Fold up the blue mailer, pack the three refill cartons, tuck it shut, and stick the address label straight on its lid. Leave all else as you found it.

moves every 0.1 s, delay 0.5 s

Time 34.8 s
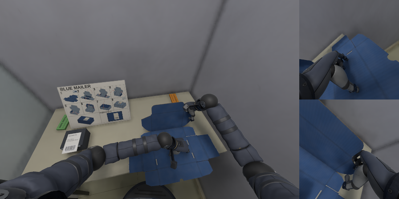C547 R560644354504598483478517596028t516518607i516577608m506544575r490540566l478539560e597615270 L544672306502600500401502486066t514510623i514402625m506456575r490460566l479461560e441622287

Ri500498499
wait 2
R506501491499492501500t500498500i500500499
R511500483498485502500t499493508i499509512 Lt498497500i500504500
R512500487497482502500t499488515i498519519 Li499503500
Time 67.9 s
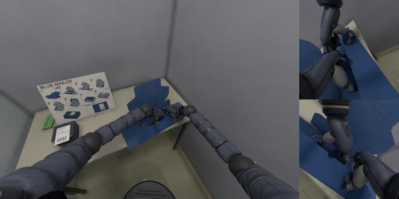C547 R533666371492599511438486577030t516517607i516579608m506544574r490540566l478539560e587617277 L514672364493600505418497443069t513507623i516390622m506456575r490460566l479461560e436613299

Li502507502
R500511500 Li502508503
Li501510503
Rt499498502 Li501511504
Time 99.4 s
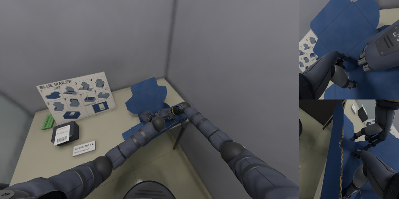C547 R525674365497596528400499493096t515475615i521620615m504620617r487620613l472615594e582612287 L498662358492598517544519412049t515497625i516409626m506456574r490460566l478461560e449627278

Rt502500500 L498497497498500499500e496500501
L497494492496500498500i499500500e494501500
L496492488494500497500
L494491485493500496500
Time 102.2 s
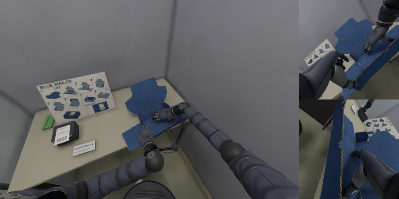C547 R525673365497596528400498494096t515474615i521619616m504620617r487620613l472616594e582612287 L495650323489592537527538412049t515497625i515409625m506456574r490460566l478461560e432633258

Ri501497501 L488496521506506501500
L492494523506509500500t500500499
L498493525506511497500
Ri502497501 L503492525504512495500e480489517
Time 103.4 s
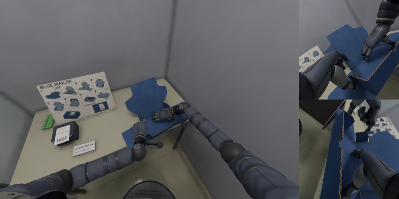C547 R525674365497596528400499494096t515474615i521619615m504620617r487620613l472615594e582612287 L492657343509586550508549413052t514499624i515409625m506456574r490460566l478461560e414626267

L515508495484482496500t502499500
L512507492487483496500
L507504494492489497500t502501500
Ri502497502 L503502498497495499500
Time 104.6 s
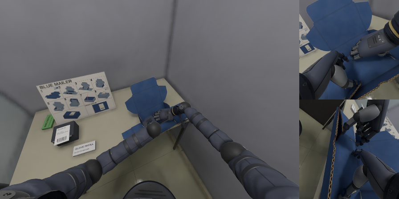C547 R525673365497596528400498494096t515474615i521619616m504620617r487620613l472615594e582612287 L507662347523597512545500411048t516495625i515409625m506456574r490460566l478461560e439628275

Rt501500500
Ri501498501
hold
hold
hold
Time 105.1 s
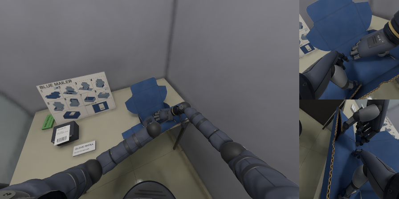C547 R525673365497596528400498494096t515474615i521619616m504620617r487620613l472615594e582612287 L507662347523597512545500410050t516497624i515409625m506456574r490460566l478461560e439628275

hold
L498499503502503501500t500496497i500507490
L495498505505508502500t501489490i501512483
L491496506509513503500t501488486i500509487
L488494506512516504500t500488496i500505502m500500498r500500499l501500499
L486493504515516505500t500482493i501515498m500500497r500500497l501500497e463494499
L486494500517515505500t501478491i503522490m500500497
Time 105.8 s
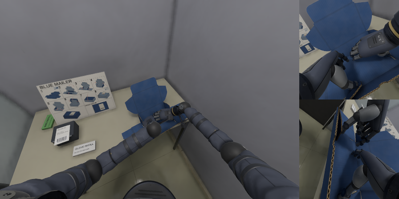C547 R525673365497596528400498494096t515474615i521619616m504620617r487620613l472616594e582612287 L507662347523597512544500410050t515498624i515410625m506456574r490460566l478461560e439628275

L487496497515511505500t502478488i504522485m500500497r500500497
L488497494512507505500t500510497i499489497m500500502r500500502l500500502
L489497493510504505500t499520502i497480504m500500502r500500502l500500502
L490498492509501505500
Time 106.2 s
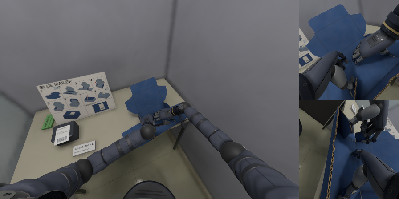C547 R525673365497596528400498494096t515474615i521619616m504620617r487620613l472616594e582612287 L503660350521595522525517405030t515483614i515421615m506456574r490460566l479461559e430627276

L491499491508499505500m500500502r500500501l500500501
L491499490506498505500
L491498489505496505500m500500501
Rt501501499i502498500 L492496488503495505500
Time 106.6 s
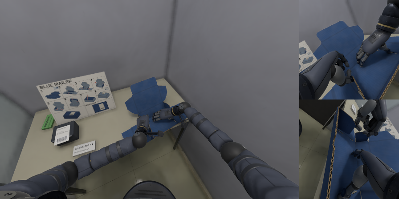C547 R525673365497596528400498494096t515474615i521619616m504620617r487620613l472616594e582612287 L497657348518590539508538408009t516470606i518435605m506457572r490460564l479461558e417625273

L494490486500496505500
L494485484496499504500e495498499
Rt502500500 L493481483492505503500e485492503
Rt503500500 L490480482490511503500e475486505
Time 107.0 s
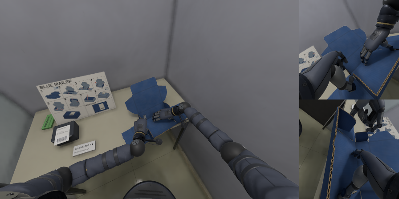C547 R525673365497596528400498494096t515474615i521619616m504620617r487620613l472616594e582612287 L492656344511586549507549413031t516485608i516421608m506457574r490460566l479461559e414625268

Ri501497502 L484488483492517503500
Rt503499500 L479498484496522503500
Ri501497503 L475507484498525503500
L474514484500525502500
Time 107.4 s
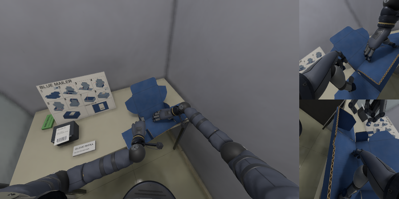C547 R525674365497596528400498494096t513475615i521620615m504620617r487620613l472616594e582612287 L489651337504588547506547412031t516485608i516421608m506457574r490460566l479461559e413626265

Ri501497502 L475522484501521500500
L476530483501518500500
L477534484501515500500
L480534484501512499500
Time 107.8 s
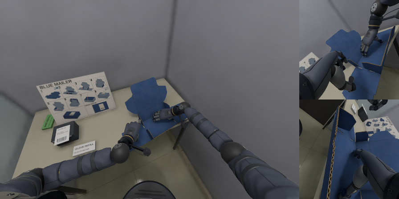C547 R525674365497596528400499494096t515475615i521620615m504620617r487620613l472616594e582612287 L482647329511592537479539410031t516485608i516421608m506457574r490460566l479461559e397617265

L485528487501509499500e494495486
L490519492500506499500e497498491
L495509497
L499502500500501500500
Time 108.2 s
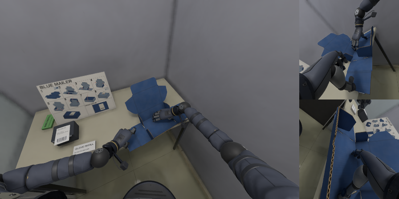C547 R525673365496596528400498493096t515474615i521619616m504620617r487620613l472616594e582612287 L471658322520592534452539422031t516485608i516421608m506457574r490460566l479461559e378601259

hold
hold
L501506501
L502512502
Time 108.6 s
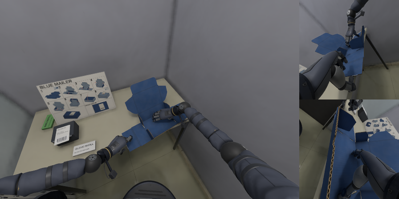C547 R525673365496596528400498493096t515474615i521619616m504620617r487620613l472616594e582612287 L465668317525591532443541428031t516485608i516421608m506457574r490460566l479461559e375598252

Rt502500501 L503517503
L505520505500501500500
L509515508
L514507509
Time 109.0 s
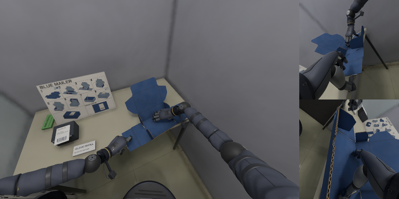C547 R525673365496596528400498493096t515474615i521619616m504620617r487620613l472616594e582612287 L465668317525591532443541429031t516485608i516421608m506457574r490460566l479461559e375598252

Rt501501500i501498501 L515501510
Rt500501500 L514497509
L509491506501500499500
Rt502501500 L505485503
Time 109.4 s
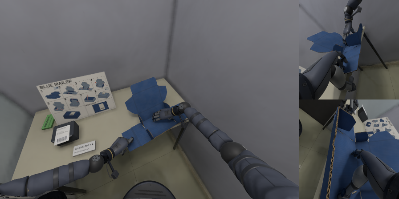C547 R525673365497596528400498494096t515473615i521619616m504620617r487620613l472616594e582612287 L467676318526591532442541429031t516485608i516421608m506457574r490460566l479461559e379603251

Ri501498501 L502481502503500498500
L502479502504500497500e495495496
Rt502500500 L503480502505500496500e497497494
L505480503506500495500e499500492
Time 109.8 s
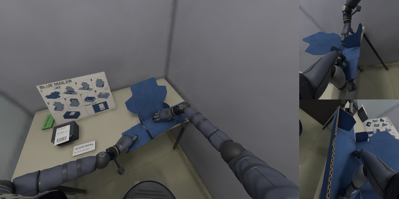C547 R525673365497596528400498494096t515474615i521619616m504620617r487620613l472616594e582612287 L473676322526591532442541429031t516485608i516421608m506457574r490460566l479461559e382607255

L507481504506499496500e501504492
L509481505507498498500e503505495
Ri502498501 L511482506507497500500e505506500
L512482507506497501500t501499499
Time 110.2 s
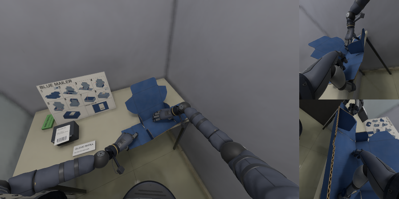C547 R525673365497596528400499494096t515474615i521620616m504620617r487620613l472616594e582612287 L474667323529588536444547431032t515485608i516421608m506457574r490460566l479461559e381605255

L514482509505496504500
L516482511504495507500
L520482513501494510500
L523482515499493514500
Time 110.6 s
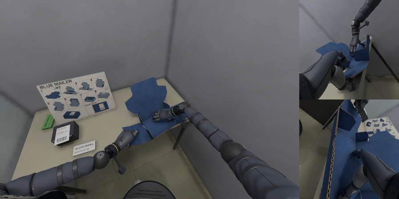C547 R525673365497596528400499493096t515474615i521620616m504620617r487620613l472616594e582612287 L478658325532583546448556436032t515485608i516421608m506457574r490460566l479461559e381606253

L527484517498493518500
L530487518496494520500
L531491519495494521500
Ri501497501 L530495519494495520500t500500501e556508541
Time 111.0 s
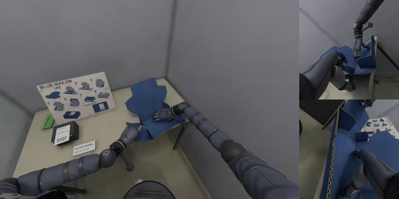C547 R525673365497596528400498494096t515474615i521619615m504620617r487620613l472616594e582612287 L484650329523582553448556436031t516485607i516421608m506457574r490460566l479461559e385609257

L524497515495497515500
L517499511496499510500
Ri501497502 L508500506
hold
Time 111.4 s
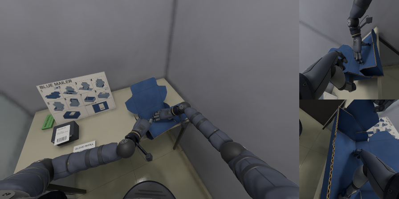C547 R525673365497596528400498494096t515474615i521620615m504620617r487620613l472616594e582612287 L494644336495586551442538428031t516485607i516421608m506457574r490460566l479461559e401616273

L500500501500499500500t500500499
Ri501497502 Lt499500499
L500501501500500500500
hold
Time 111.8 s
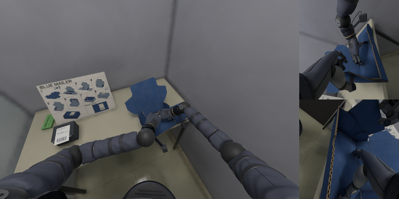C547 R525674365497596528400499494096t515474615i521620615m504620617r487620613l472616594e582612287 L503643341475586544438521424031t516485608i516421608m506457574r490460566l479461559e420618287

hold
L495501498501500498500
Rt503500500 L489501494502500497500t501499500
L481502489503501495500
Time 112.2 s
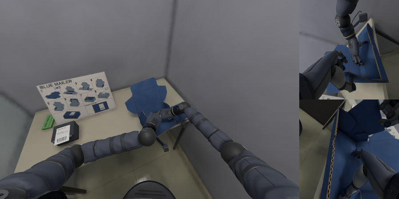C547 R525673365497596528400498493096t515474615i521620616m504620617r487620613l472616594e582612287 L503643341475586544439521424032t515485608i516421608m506457574r490460566l479461559e422619287

L474503485504501492500
L469507482505501490500
L468510481505502489500e453489468
L469514482503502490500e456484470
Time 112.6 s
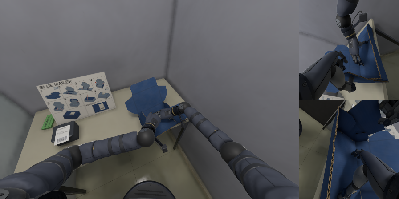C547 R525673365497596528400498493096t515474615i521620616m504620617r487620613l472616594e582612287 L502643340476586545439523424031t515485607i516421608m506457574r490460566l479461559e420619286

L470516483502502492500
L470514485501500495500t500501500
L469510487500498498500
L467504490499495500500
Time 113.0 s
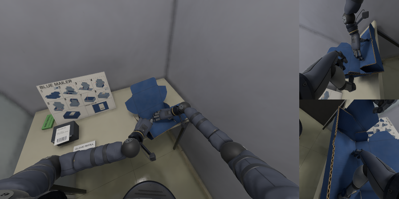C547 R525673365497596528400498493096t515474615i521619616m504620617r487620613l472616594e582612287 L491645334488585551441535427031t516484607i516421608m506457574r490460566l479461559e405618276

L466499492499492500500
Ri500497501 L467496494499492501500e482482490
Rt502500501 L470495496499492501500e484482494
L477496498499494501500
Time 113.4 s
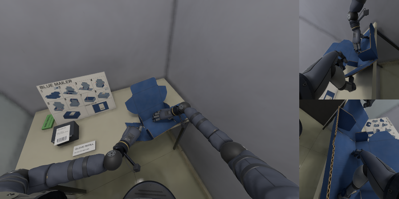C547 R525674365497596528400498493096t515474615i521619616m504620617r487620613l472616594e582612287 L477651326498585553444543429031t516485607i516421608m506457574r490460566l479461559e388611264

L485498498499496501500
L493499499
Rt501501501
Rt500501500i501498502 L500500501
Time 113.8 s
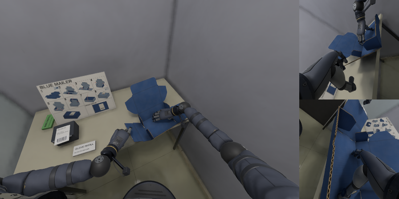C547 R525673365497596528400498493096t515474615i521619616m504620617r487620613l472616594e582612287 L463650323492585552452542423032t516485607i516421608m506457574r490460566l479461559e379603257

hold
Rt500502500
Rt502501500 Lt500501504i500497505m500500504r500500501
Ri502497501 Lt502508512i501488514m499499520r500501514l501502506
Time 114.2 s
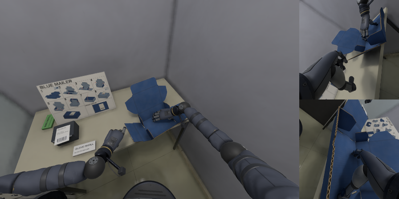C547 R525673365497596528400499493096t515473615i521619616m504620617r487620613l472616594e582612287 L457649322489586551456541420032t516485607i516421608m506457574r490460566l479461559e375598255

Lt500517516i502479516m498478542r498489539l501500526
Lt497523511i504478509m498445545r497461553l497477546
Rt502500500 Lt499518504i505487502m499446530r496436541l492442539
Lt500511499i504495499m500462509r499450518l492440518
Lt500504499m500481500r500468501l495459498
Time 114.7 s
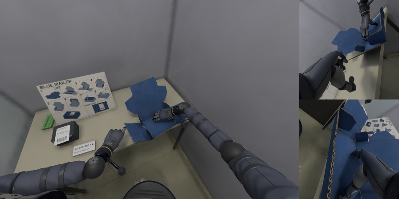C547 R525673365497596528400498494096t514474615i521620616m504620617r487620613l472616594e582612287 L457649322489586551456541420033t516486610i516419612m506457577r490460567l479461559e375598255

Rt502500500 Lr501487498l499482494
hold
Ll501496498
hold
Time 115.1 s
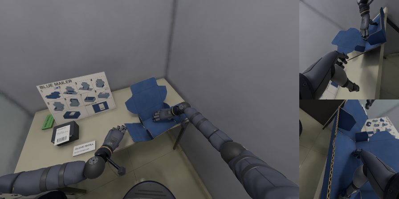C547 R525674365497596528400499494096t515474615i521620615m504620617r487620613l472616594e582612287 L457649322489586550456541420094t515509623i520395624m504406626r487414624l474425610e375598255

hold
Rt502501500
hold
hold
hold
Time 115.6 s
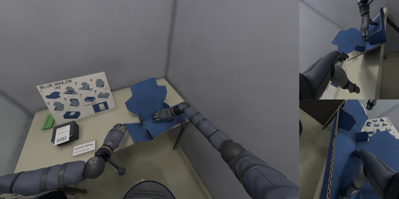C547 R525674365497596528400498494096t515474615i521620616m504620617r487620613l472616594e582612287 L457649322489586551456541420096t515512623i521395624m504394625r488393622l472396602e375598255

hold
Ri501496502
hold
Rt503500501
Rt502495497i501501498m500505496r500505496l499504496
R501503499t503491492i502508492m500510491r500511491l498508492
R502499499i502511490r500508493
R501491500t502496494i501511491m500506495r500506495
R500483500t499497497i499504497l499504495
R500476499t498498499
R500470500500501500500i499499502
R501467500498503499500
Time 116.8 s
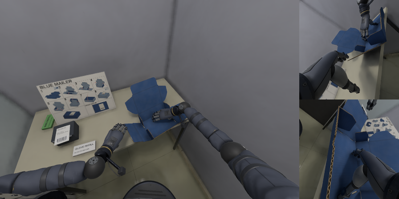C547 R525674365497596528400499493096t516470612i522621613m504624613r487625610l471618591e582612287 L457649322489586550456541420096t515512623i521395624m504394625r488393622l472396602e375598255

R502467500495505499500t499499500
R505470499490509498500
R506474499487514497500
R507479500484518497500
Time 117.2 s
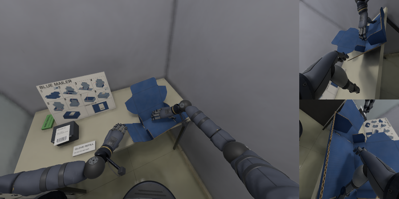C547 R525667364497596527400499494096t517465606i522630606m504630608r487631605l470624585e584611286 L457649322489586550456541420096t515512623i521395624m504394625r488393622l472396602e375598255

R508484501483519498500
R509489504485520501500
R509494506487522504500
R510498507488523507500e503499500
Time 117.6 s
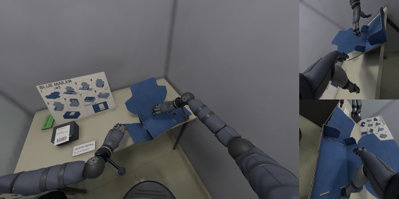C547 R526653364501598520400501502096t515464606i522630607m504630608r487631605l470625584e588607289 L457649322489586550456541420096t515512623i521395624m504394625r488393622l472396602e375598255

R510501507488523508500e504500498
R511502509489523507500
R511502508489523507500
R511502508489523508500
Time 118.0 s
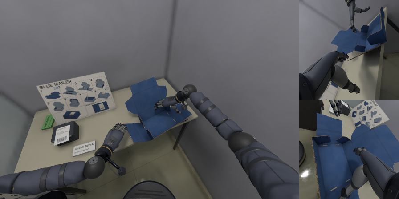C547 R530646364505600496405506529096t515463606i522630607m504630608r487631605l470625584e588603292 L457649322489586550456541420096t515512623i521395624m504394625r488393622l472396602e375598255

R511502507489522508500
R510502507490521507500
R509501507491520506500
R507501504493515505500
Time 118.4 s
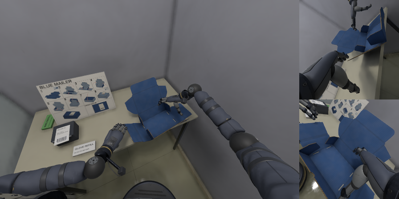C547 R534646366490597478420505560096t515463606i522630607m504630608r487631605l470625584e589603292 L457649322489586550456541420096t515512623i521395624m504394625r488393622l472396602e375598255

R504501502496509503500
R501501501498504501500
R500500501
hold
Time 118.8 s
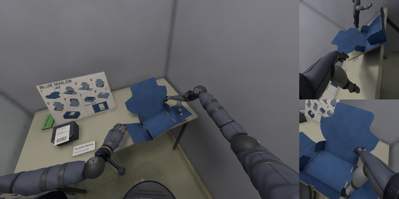C547 R537646370469590469444509582096t515463606i522630607m504630608r487631605l470625584e590604290 L457649322489586550456541420096t515512623i521395624m504394625r488393622l472396602e375598255

hold
hold
hold
hold
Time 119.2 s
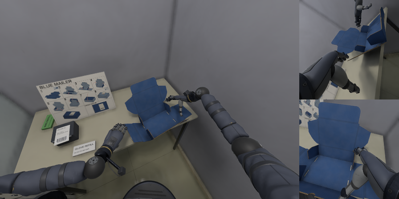C547 R539647371460586468457513589096t515463606i522630607m504630608r487631605l470625584e590605288 L457649322489586550456541420096t515512623i521395624m504394625r488393622l472396602e375598255

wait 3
R501502499501500501500
R501505498
R502509498501500501500
R502512498
R501513499498500499500
R500513500496500497500
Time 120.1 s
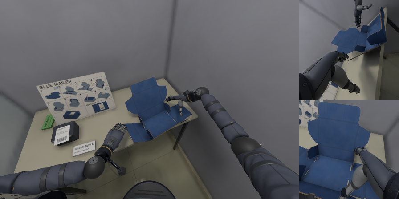C547 R539647371460586469457512589096t515463606i522630607m504630608r487631605l470625584e590605289 L457649322489586550456541420096t515512623i521395624m504394625r488393622l472396602e375598255

R500511500495500497500
R501510498494500497500
R503507494495500498500i499500500
R505505491497501498500
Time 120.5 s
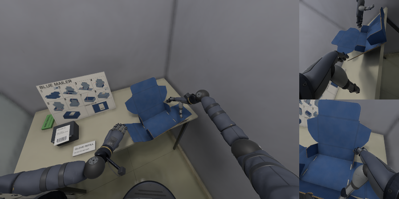C547 R540651370459586469456511589096t515463606i522630607m504630608r487631605l470625584e590607287 L457649322489586550456541420096t515512623i521395624m504394625r488393622l472396602e375598255

R505504491i497499500
R503503493m501498501
R502503496498500500500i497500500
Ri497500500
